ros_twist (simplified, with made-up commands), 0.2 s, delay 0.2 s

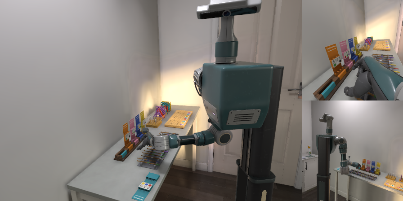R 393 -346 85, 69 -35 -63, -26 -94 24, 39, tips 15 10 125, 15 84 126, 6 43 74, -10 40 65, -22 40 58. Base. Camera 341 670 625, -3 -96 -26, -100 4 -5

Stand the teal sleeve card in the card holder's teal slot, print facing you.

twist: {linear: {x: -0.045, y: 0.196, z: -0.032}, angular: {x: -0.26, y: 1.01, z: 0.59}}
gripper: {position: 0.039}
thumb: {thumb_x: 0.000, thumb_y: 0.000, thumb_z: 0.000}
index: {index_x: 0.000, index_y: 0.000, index_z: 0.000}
middle: {middle_x: 0.000, middle_y: 0.000, middle_z: 0.000}
ring: {ring_x: 0.000, ring_y: 0.000, ring_z: 0.000}
little: {little_x: 0.000, little_y: 0.000, little_z: 0.000}
cmd_vel: {linear: {x: 0.000, y: 0.000}, angular: {z: 0.00}}
